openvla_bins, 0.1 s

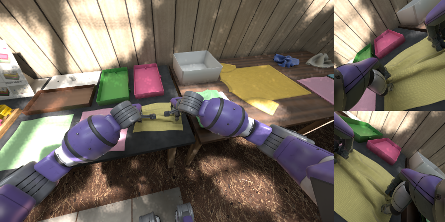R 42 16 586, -1 61 79, -21 -78 59, 28, tips 15 14 124, 21 57 126, 4 59 127, -12 56 122. L -135 46 566, -1 60 80, 21 78 -59, 2, tips 15 -43 121, 21 -59 124, 4 -61 124, -13 -58 122. Base. Camera 482, 0 -63 -78

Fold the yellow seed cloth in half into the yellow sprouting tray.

128 128 128 128 128 128 62 128 128 128 128 127 128 128 131 128 128 127 128 128 128 128 128 128 128 0 128 128 128 128 128 128 128 128 128 128 128 128 128 128 128
